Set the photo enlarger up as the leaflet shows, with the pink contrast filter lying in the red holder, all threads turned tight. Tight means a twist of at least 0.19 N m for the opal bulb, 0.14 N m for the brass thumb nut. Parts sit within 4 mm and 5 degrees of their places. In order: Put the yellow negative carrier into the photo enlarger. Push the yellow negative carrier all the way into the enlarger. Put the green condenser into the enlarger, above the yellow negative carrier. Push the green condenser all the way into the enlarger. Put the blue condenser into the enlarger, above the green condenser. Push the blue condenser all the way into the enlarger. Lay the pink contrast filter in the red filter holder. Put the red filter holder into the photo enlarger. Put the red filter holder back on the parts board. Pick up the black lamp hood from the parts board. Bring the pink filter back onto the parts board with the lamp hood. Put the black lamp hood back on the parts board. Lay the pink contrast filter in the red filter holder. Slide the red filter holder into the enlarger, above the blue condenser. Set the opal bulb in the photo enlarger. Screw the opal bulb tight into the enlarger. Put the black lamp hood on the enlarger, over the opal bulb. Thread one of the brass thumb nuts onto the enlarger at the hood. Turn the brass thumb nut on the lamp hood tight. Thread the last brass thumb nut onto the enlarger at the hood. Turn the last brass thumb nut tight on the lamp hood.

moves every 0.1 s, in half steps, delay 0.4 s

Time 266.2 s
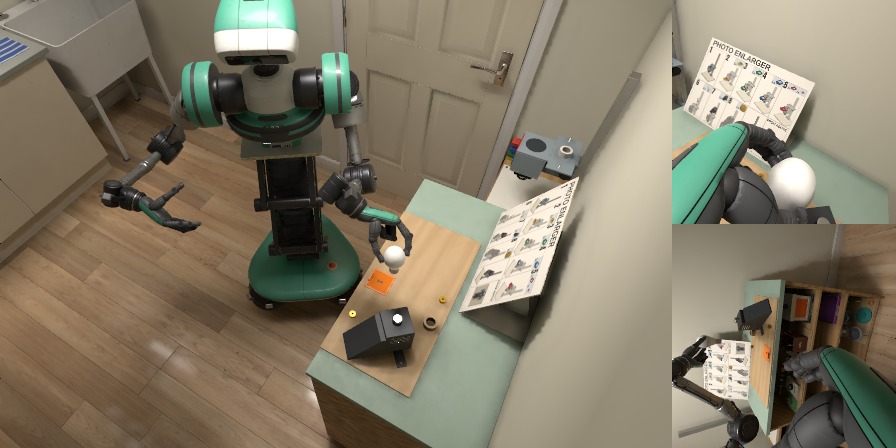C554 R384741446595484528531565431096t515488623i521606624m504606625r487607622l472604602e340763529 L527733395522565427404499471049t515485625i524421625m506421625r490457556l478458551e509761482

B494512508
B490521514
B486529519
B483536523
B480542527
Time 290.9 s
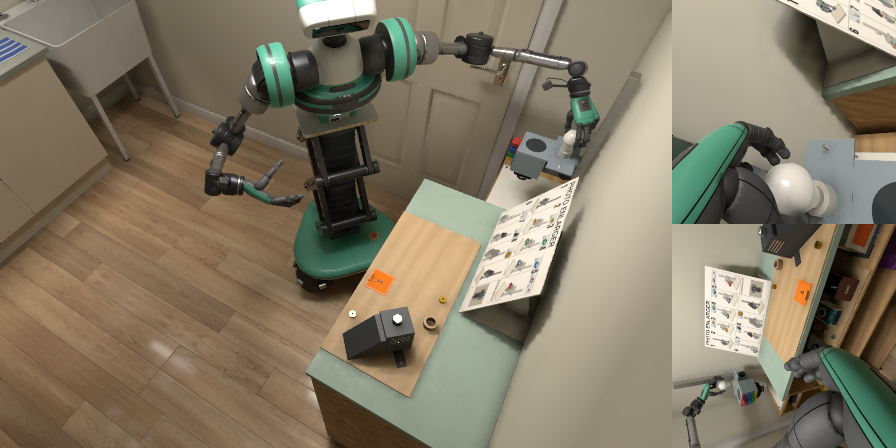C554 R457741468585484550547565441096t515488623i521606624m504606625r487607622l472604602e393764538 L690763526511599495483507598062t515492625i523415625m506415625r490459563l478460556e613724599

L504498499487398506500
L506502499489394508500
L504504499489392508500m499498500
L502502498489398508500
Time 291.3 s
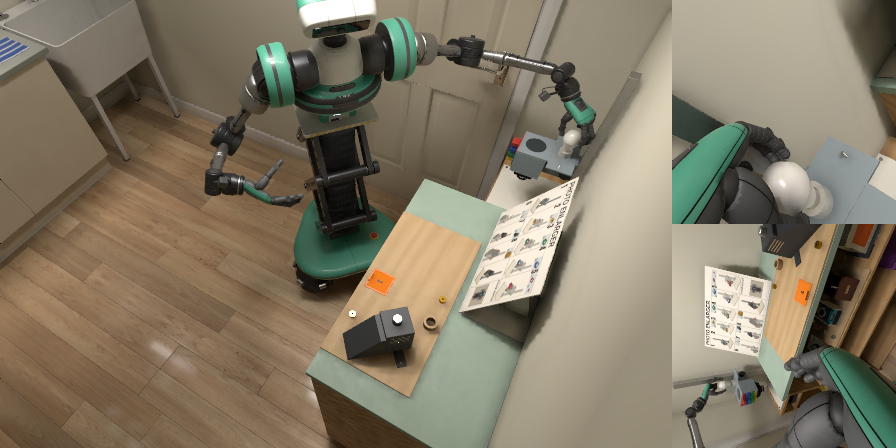C554 R456741468585484550547565441096t515488623i521606624m504606625r487607622l472604602e393764538 L689764526511599495431511571060t515491624i524415625m507417625r490459566l479461559e609731606

L500500500491410507500m500500501e536410449
L499498504493418507500m500501500
L503496508495424505500e523340423
L505494511493426503500e507366410
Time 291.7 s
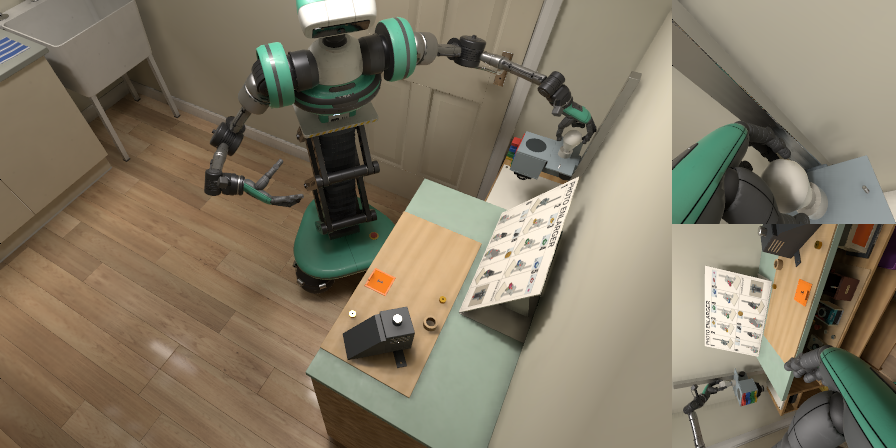C554 R457741468585484550547565441096t515488623i521606624m504606625r487607622l472604602e393764538 L690764526511599493401511505061t515491624i524415626m506415625r490460566l478461560e613725600

L498500498493430505500e498420403
L499498496493430505500
L499500496493436505500
L499498496495460503500
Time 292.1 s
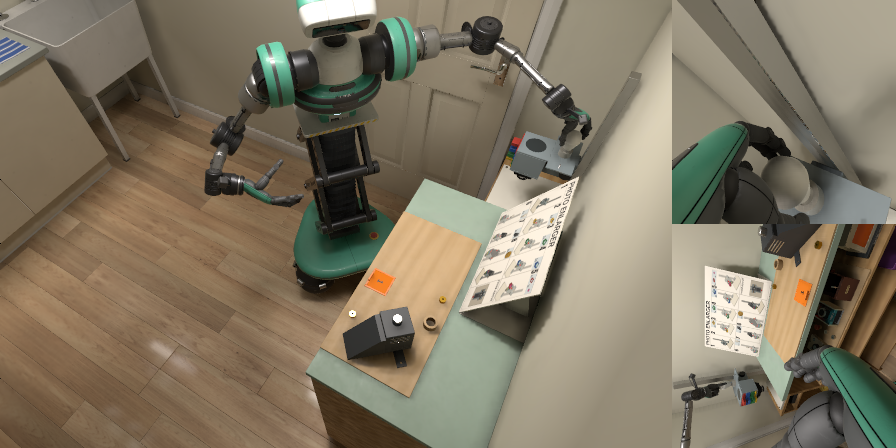C554 R457741468585484550547565441096t515488623i521606624m504606625r487607622l472604602e393763538 L690764527511599494413507451061t515491624i524415626m506415625r490460566l478461560e617698586

hold
hold
L500500502500500500500
Li499501500
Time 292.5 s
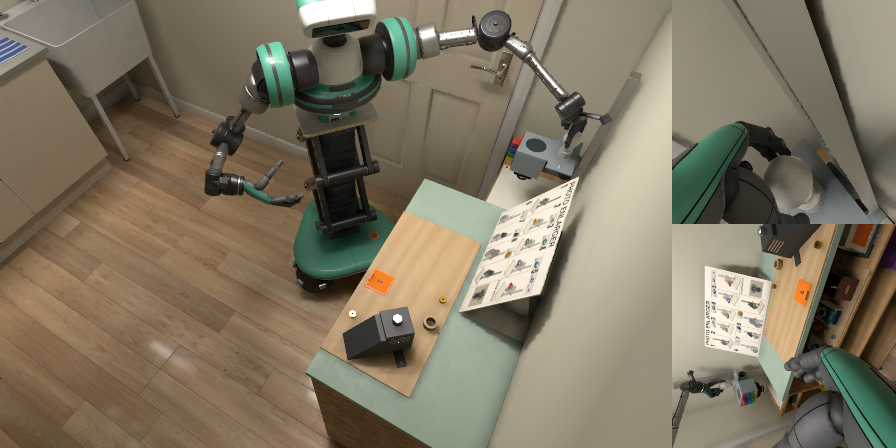C554 R457741468585484550547565441096t515488623i521606624m504606625r487607622l472604602e393763538 L690764526511599494441502419061t515491624i524415626m506415625r490460566l478461560e617692571

hold
L500498500t500497500i500503500m500503500
Lt500495500i500500499m500505500
Lt500495500i500499500m501500500
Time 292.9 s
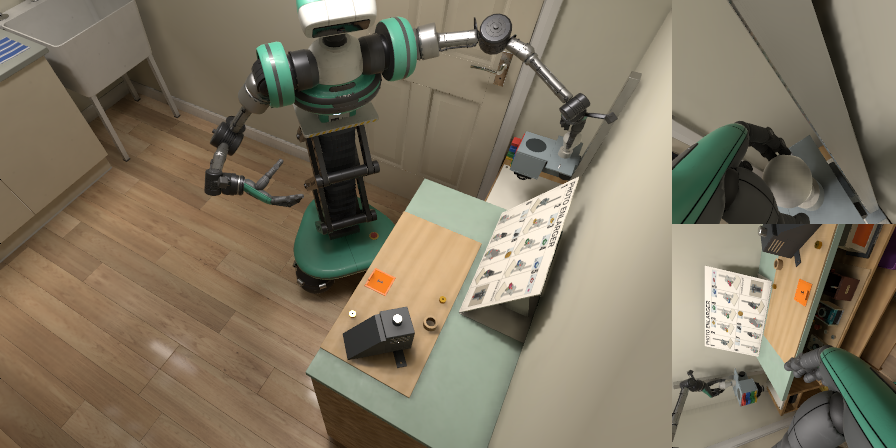C554 R457741468585484550547565441096t515488623i521606624m504606625r487607622l472604602e393763538 L690764526511599494447501415061t515491624i524415625m506415625r490460566l478461560e616693569

Lt500495500i500499500m500499500
Lt500496500
Lt500496500
Lt500497500
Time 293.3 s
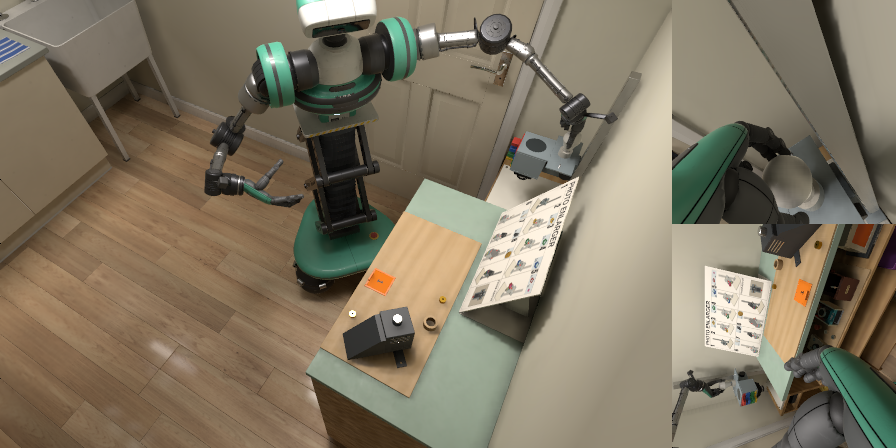C554 R457741468585484550547565441096t515488623i521606624m504606625r487607622l472604602e393763538 L690764526511599494447501415057t515488624i524416625m506417625r490460566l478461560e616693569

Lt500497500
Lt500497500
Lt500501500
Lt500495499i500504500m500504500r500500499l500500499
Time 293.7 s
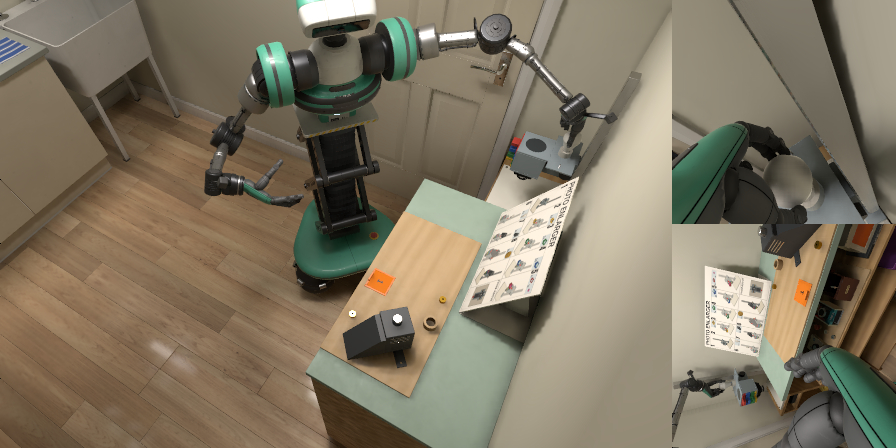C554 R457741468585484550547565441096t515488623i521606624m504606625r487607622l472604602e393763538 L690763526511599494447501415052t515482624i524415625m506415625r490460566l478461560e616693569

Lt500488498i499507500m500507499r500500497l501500497
L500500500500504500500t501484497i499509500m500509499
L500498500502524498500r500500497l501499497
L500498502505546497500t501484497i499509500m500509499r500500497l501499497
L500498502507564497500
L502498502507572495500i500509499r500500497l500500498
L500498500507576495500t501483497r500499497l500500498
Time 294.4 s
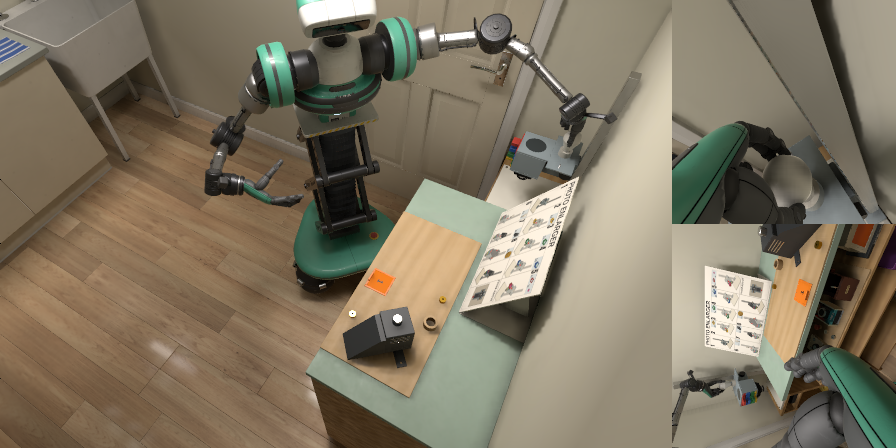C554 R457741468585484550547565441096t515488623i521606624m504606625r487607622l472604602e393763538 L690763526511599494442502419049t515481624i524417626m506417625r490460563l479461557e617692571

L499498496507574495500e487654591
L499498492507570493500i499507499m501507498r500499497l500499498
L502498498507574491500t503485497i499509499m501510497
L501496496509586491500
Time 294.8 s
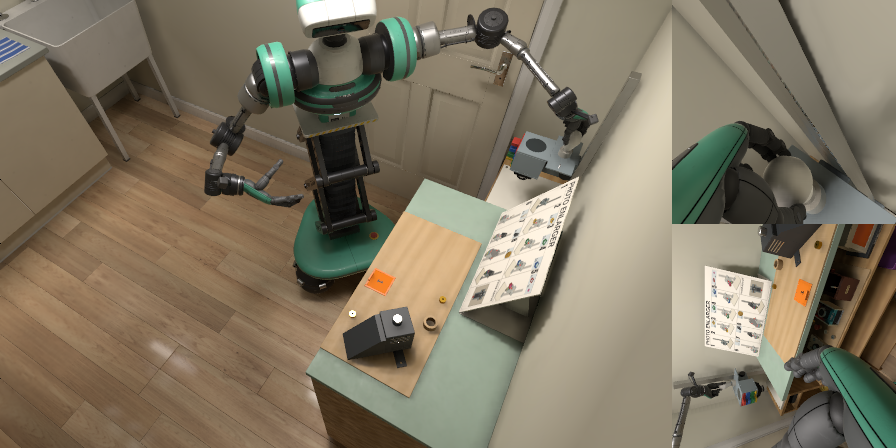C554 R457741468585484550547565441096t515488623i521606624m504606625r487607622l472604602e393763538 L690763527510599494411506455048t516482624i524418626m505418626r490459560l479460554e617703590

L502496498509596491500t505484497r500499499l500499499
L503496496509600491500e479524531
L503496496508600489500
L501496496508600489500
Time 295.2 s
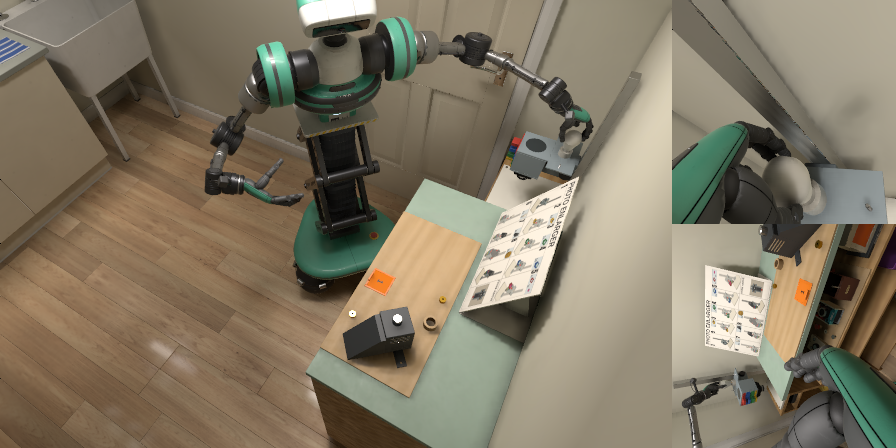C554 R457741468585484550547565441096t515488623i521606624m504606625r487607622l472604602e393764538 L690764527509599494400509500048t513480624i524417625m505417626r490459557l478459552e613724599

L501496494509600491500
L501496492509602493500
L501496492507592495500t504482497i499505500m501507498r500499499
L499496492505576495500
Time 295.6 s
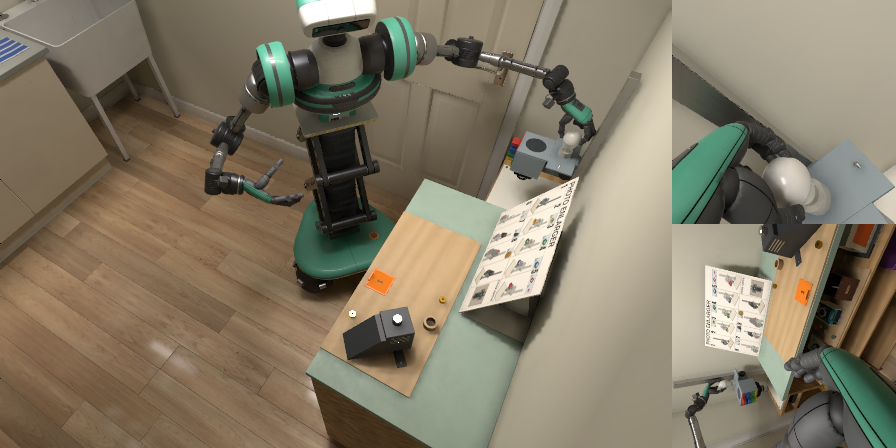C554 R457741468585484550547565441096t515488623i521606624m504606625r487607622l472604602e393763538 L690764527510599495430511570048t514482624i524419625m505418626r490458556l478458551e609731605

L501496494503552496500
L503496496500526498500t500479496i500501500m501503500
Lt498479496
Lt497480496
